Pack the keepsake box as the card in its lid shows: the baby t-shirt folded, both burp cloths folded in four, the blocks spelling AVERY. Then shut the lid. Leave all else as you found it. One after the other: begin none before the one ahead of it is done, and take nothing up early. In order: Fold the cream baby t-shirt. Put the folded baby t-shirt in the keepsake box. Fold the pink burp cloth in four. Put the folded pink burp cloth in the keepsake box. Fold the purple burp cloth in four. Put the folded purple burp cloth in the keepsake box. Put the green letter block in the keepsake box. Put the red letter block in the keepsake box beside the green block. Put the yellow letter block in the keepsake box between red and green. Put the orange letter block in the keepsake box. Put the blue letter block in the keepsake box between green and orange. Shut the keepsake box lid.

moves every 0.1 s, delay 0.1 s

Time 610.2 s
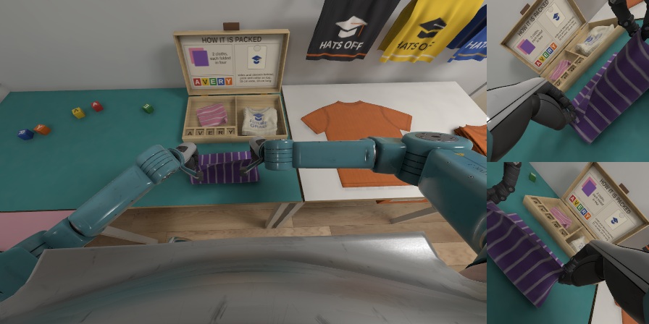C561 R512639332500600500478500597000t515541626i522551626m505552627e589575296 L458639326500600499495499400000t515457622i520444625m504446623e404598251 E497561

R498510515 L499510514
R499511514500499500500 L499511514500499500500
R499513514e494499503 L499512513
R499514514500499501500 L499513513500499500500
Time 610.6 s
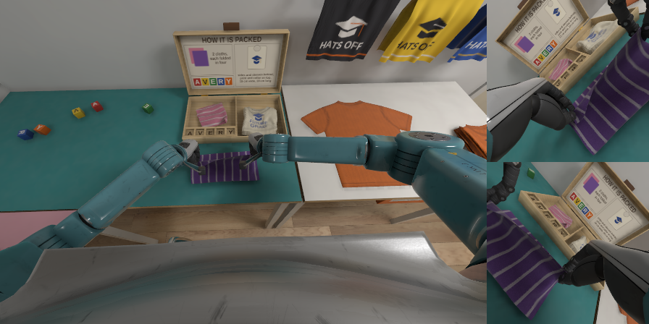C561 R511643339500600500476500597000t515541626i522551626m505552627e586576297 L458643332500600499497499400000t515457622i520444625m504446623e407598254 E497561

R499514513 L499515511
R499515511501499500500 L499515510500499500500
R499515508501499500500 L499516507
R500516504500499500500 L500516504
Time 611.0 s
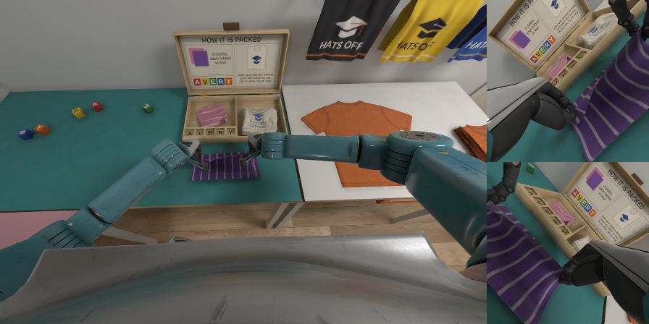C561 R510649345500600500475500597000t515541626i522551626m505552627e583577298 L457649337500600499498499400000t515457622i520444625m504446623e410599256 E497561

R500511501 L500512501
hold
hold
R500500500 Li500510497
